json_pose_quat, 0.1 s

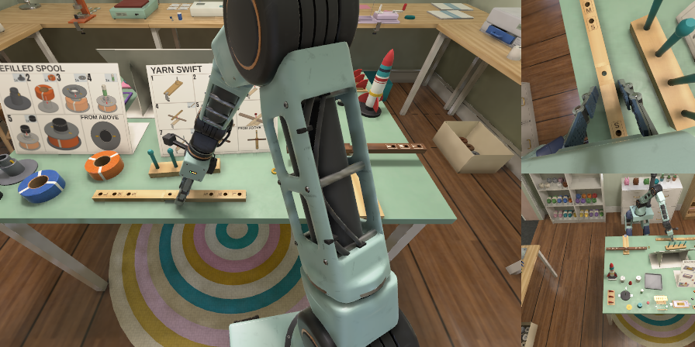R 476 282 29, 7 45 -89, 99 -16 -1, 48. Base. Camera -2 122 597, 67 -11 -74, -16 -99 0
{"arm": {"position": [0.476, 0.282, 0.029], "rotation": [0.154, -0.742, -0.628, -0.175], "gripper": 0.048}, "base": [0.000, 0.000, 0.000]}

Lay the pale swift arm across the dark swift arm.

{"arm": {"gripper": 0.020}}
